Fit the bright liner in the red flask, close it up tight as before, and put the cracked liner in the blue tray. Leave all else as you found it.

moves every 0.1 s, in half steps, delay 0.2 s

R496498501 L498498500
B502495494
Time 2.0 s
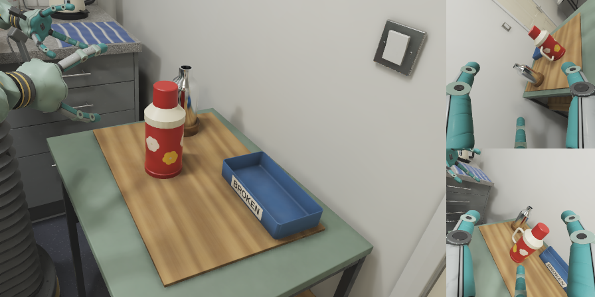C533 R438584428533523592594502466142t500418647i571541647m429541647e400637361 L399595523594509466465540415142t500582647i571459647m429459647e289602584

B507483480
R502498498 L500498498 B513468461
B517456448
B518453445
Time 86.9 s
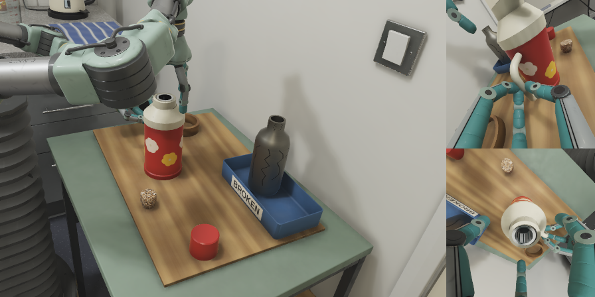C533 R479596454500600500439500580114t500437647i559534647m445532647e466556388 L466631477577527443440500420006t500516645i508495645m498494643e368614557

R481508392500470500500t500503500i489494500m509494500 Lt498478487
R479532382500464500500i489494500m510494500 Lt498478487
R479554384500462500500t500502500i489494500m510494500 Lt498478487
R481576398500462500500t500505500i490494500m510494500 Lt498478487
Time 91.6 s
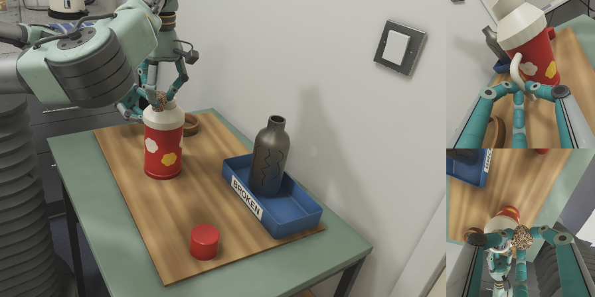C533 R477590445500600500410500457029t500479645i522512646m482512646e462551377 L466631477577527443440500420006t500516645i508495645m498495643e368614557

R500510550500480500500i457477463m541475462 Lt497478487
R500530524502486500500 Lt497478487
R498538508 Lt497478487
R498534500 Lt497478487
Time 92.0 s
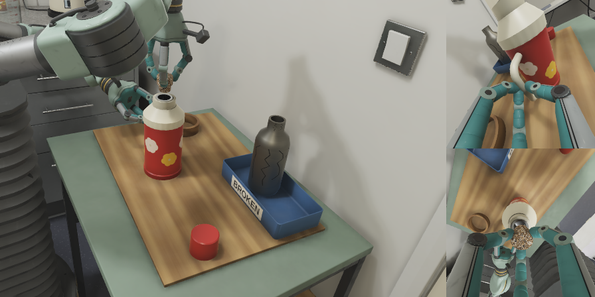C533 R478592454499600500416499446029t500479645i521513646m481511646e463548387 L466631477577527443440500420006t500516645i509495645m498495643e368614557

R496526500 Lt497478487
R496522500 Lt497478487
R496518500 Lt497478487
Lt497478487
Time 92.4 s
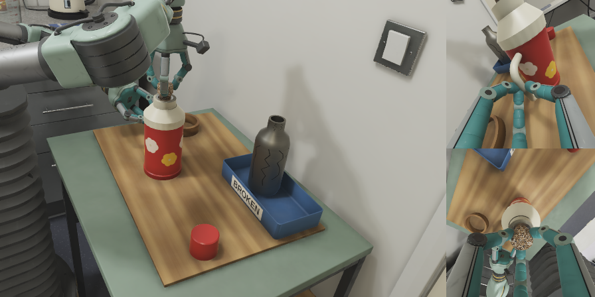C533 R477595454500600501416500446029t500479645i521513646m481511646e464552386 L466631477577528443440500420006t500516645i508495645m498495643e368614557

Lt497478487
Lt497478487
Rt500532480i459476465m542477462 Lt497478487
Lt497478487
R498516498 Lt497478487
R498522498 Lt497477487
R498528498 Lt497477487
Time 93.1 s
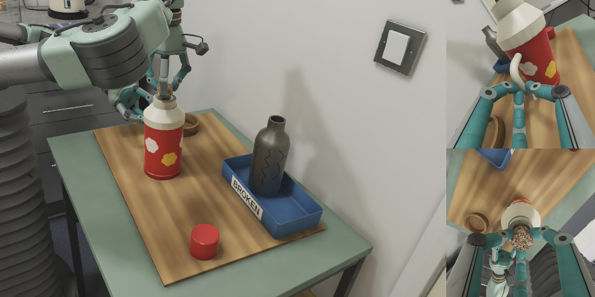C533 R477596454500600501416500446029t500479645i521513645m481511646e464552386 L466631477577528443440500420005t500517645i508495645m497495643e368614557

R500530498 Lt497477487
R500530498 Lt497478487
R500526498 Lt497478487
Rt500533478m541476463 Lt497478487
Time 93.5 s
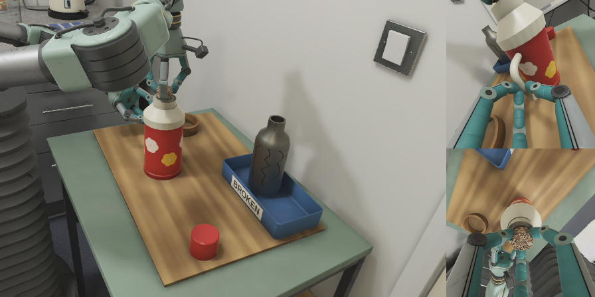C533 R477598454500600501416500446029t500479645i521513645m481512646e465554386 L466631477577527443440500420005t500516645i508495645m498495643e368614557

Lt497477487
R500520498498500500500 Lt497477487
Lt497477487
Lt497478487
Lt497477487
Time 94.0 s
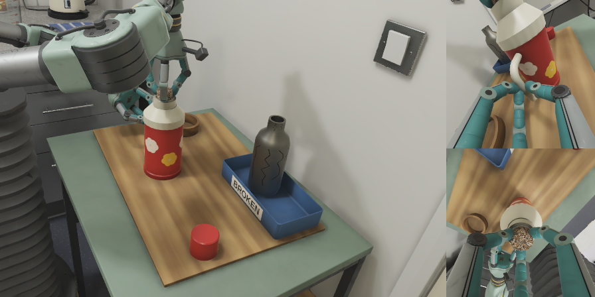C533 R477599454500600501416500445029t500479645i521513645m481512646e465554386 L466631477577527443440500420005t500517645i508495645m497495643e368614557

R498510496 Lt497477487
R498500496t500527484i465479475m535479473 Lt497477487
R498496498t500511495i485491493m516491492 Lt497477487
R498494498t500499500i500500501m500500501 Lt497477487
R496492500t500499500i501501500m499501500 Lt497478487
R496490500t500498500i502501500m498501500 Lt497478487
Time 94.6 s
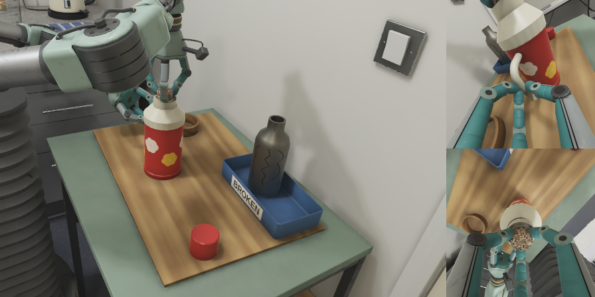C533 R478598454500600500416500446031t500478645i522513646m480512646e465553386 L466630477577527443440500420005t500517645i508495645m498495643e368614557

R496482500t500497499i502502499m497502499 Lt497477487
R496470500t500487501i510506500m488507500 Lt497477487
R496454498500498498500t500479501i519511500m481511500 Lt497477487
R498446494502496496500t500480501i518510500m482510500 Lt497477487
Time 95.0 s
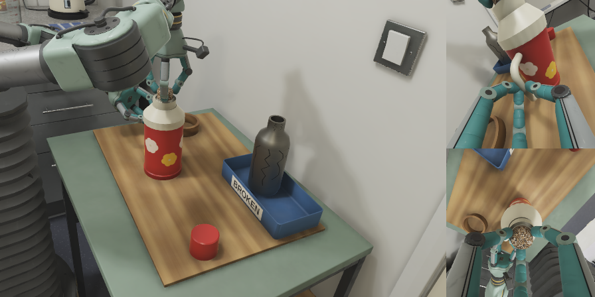C533 R478597454500600500416500446038t500475645i525515646m478513646e464552386 L466630477577527442440500420005t500517645i508495645m498495643e368614557

R506462478502490494500i511505500 Lt497477487
R514492456504484490500t500494500i503501500 Lt497477487
R523526430504476486500m498501500 Lt497477487
R529546410506470480500 Lt497477487
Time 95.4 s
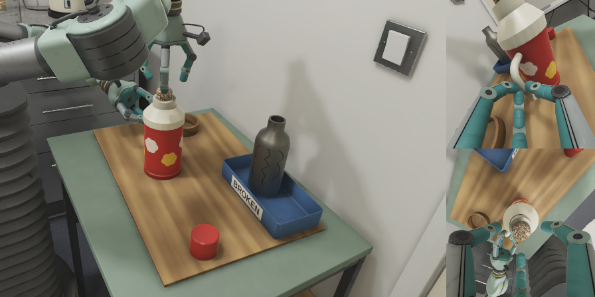C533 R478590452502600501418502443078t500454646i542524646m460524646e462548383 L466630477577527442440500420005t500517645i508495645m498495643e368614557

R535556398506466478500 Lt497477487
R535560394504464476500 Lt497477487
R535560396504462476500 Lt497477487
R535560396502462474500 Lt497477487
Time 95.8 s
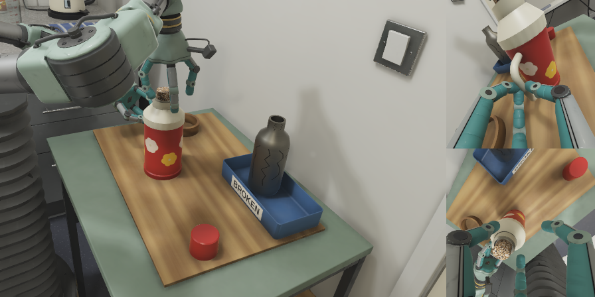C533 R485599434514599507433515427080t500452646i541524646m458524646e459557364 L466630477577527443440500420005t500517645i508495645m498495643e368614557

R535560396500464474500 Lt497477487
R537560394500466474500 Lt497477487
R535560394498466474500 Lt497477487
R537560394498466472500 Lt497477487
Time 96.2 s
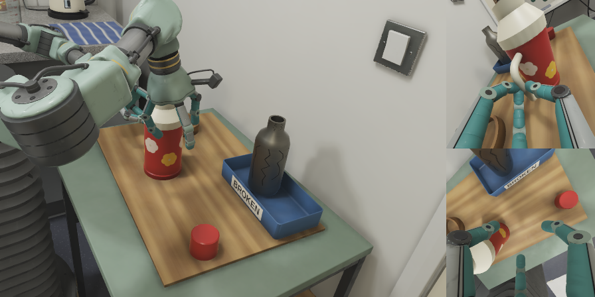C533 R493610416527595512454524415080t500452646i541524646m458524646e449568346 L466630477577527443440500420005t500517645i508495645m498495643e368614558

R535560394496466470500 Lt497477487
R537560396496466470500 Lt497477487
R531558404494468474500 Lt497477487
R527554418494472476500 Lt497477487
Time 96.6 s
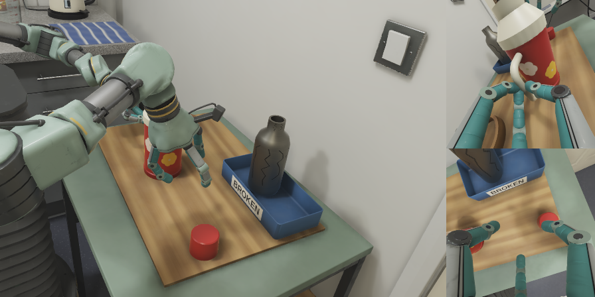C533 R500621397540590517477528407080t500452646i541524646m458524646e435578331 L466630477577527443440500420005t500517645i508495645m498495643e368614558

R517546444494480482500e456524472 Lt497477487
R508536470496488488500e476520486 Lt497477487
R502520490e494510496 Lt497477487
R498508500500498496500 Lt497477487
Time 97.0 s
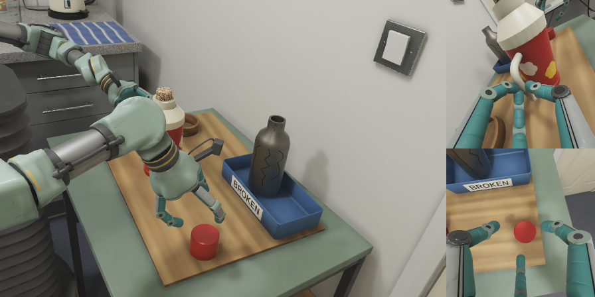C533 R504630386548585521494527404080t500452646i541524646m458524646e426583324 L466630477577527443440500420005t500517645i508495645m498495643e368614558

Lt497477487
Lt497477487
Lt497477487
Lt497477487
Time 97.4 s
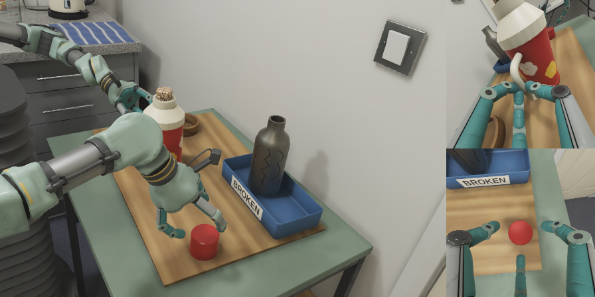C533 R504632386549585521495527404080t500452646i541524646m458524646e425584324 L466630477577527443440500420005t500517645i508495645m498495643e368614558

R498506500 Lt497477487
R496522500t500503500i497498500m503498500 Lt497477487
R496548498t500505500i496498500m504497500 Lt497477487
R494566498i496498500 Lt497477487
R496566498t500505500i496498500m504497500 Lt497477487
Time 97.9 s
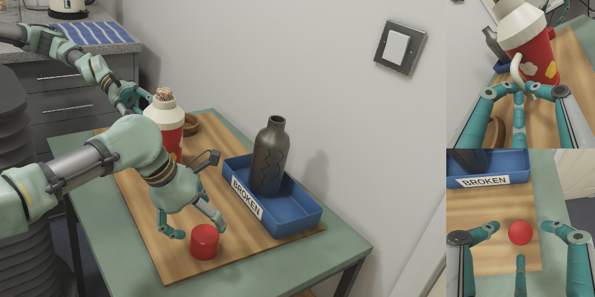C533 R504635386549585521495527404076t500454646i540523646m460523646e425584324 L466630477577527443440500420005t500517645i508495645m498495643e368614558

R496550500t500505500i496498500m504498500 Lt497477487
R496528500i496498500m504498500 Lt497477487
R496510500t500504500i496498500m504498500 Lt497477487
Rt500499500i500500501m504498500 Lt497477487
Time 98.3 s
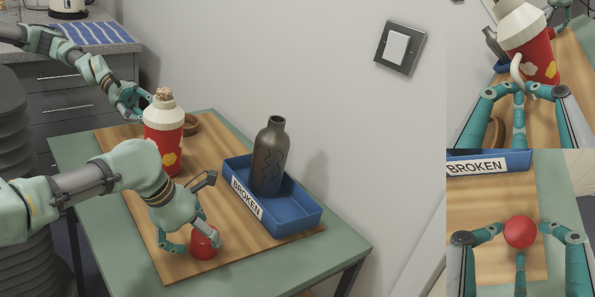C533 R504646385549585521495527404066t500460646i536521646m464520646e425584324 L466630477577527443440500420005t500517645i508495645m498495643e368614558

Rt500499500m504498500 Lt497477487
Rm504498500 Lt497477487
Ri500500499m504498500 Lt497477487
Rm504498500 Lt497477487
Rm504498500 Lt497477487
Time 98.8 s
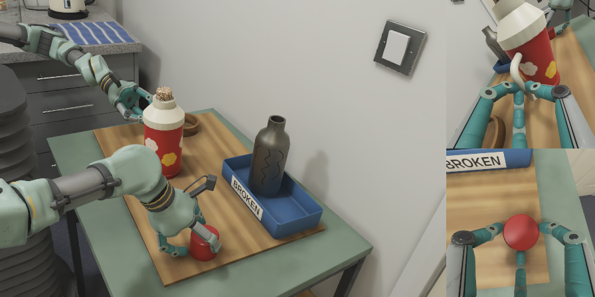C533 R504646385549585521495527404063t500459646i537521647m470518646e425584324 L466630477577527443440500420005t500517645i508495645m498495643e368614558

Rm504498500 Lt497477487
Rm504498500 Lt497477487
Rm504497500 Lt497477487
Rm504497500 Lt497477487
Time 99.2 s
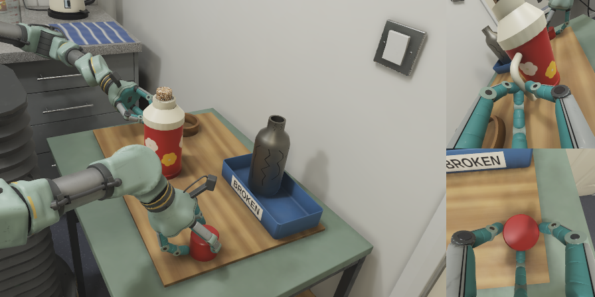C533 R504646385549585521495527404061t500459646i537522646m474516647e425584324 L466630477577527443440500420005t500517645i508495645m498495643e368614558

Rt500503500i497498500m502498499 Lt497477487
Rt500507499i492495499m506496497 Lt497477487
Rt500511498i487492497m510494495 Lt497477487
Ri487492497m511494496 Lt497477487
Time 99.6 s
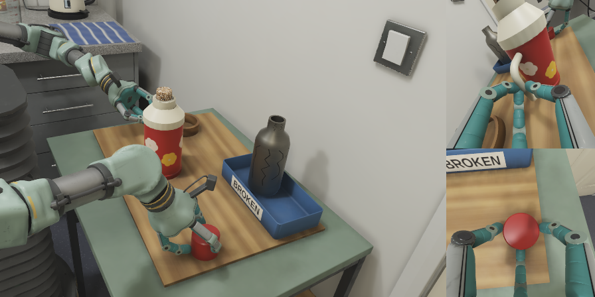C533 R504646385549585521495527404058t500459647i536521646m476514646e425584324 L466630477577527443440500420005t500517645i508495645m498495643e368614558

Rm509495496 Lt497477487
Rm509495497 Lt497477487
R498486500 Lt497477487
R496472502i489492497 Lt497477487
